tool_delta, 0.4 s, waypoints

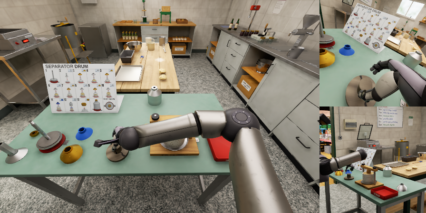R -194 465 290, -47 88 -8, -16 0 99, 55, tips 12 5 104, 20 73 105, 6 73 105, -9 34 55. Base. Camera 554, 0 66 75, 100 -1 0

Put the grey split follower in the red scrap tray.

R499501504500500499501t500500500m500500500r500500499 B500500500
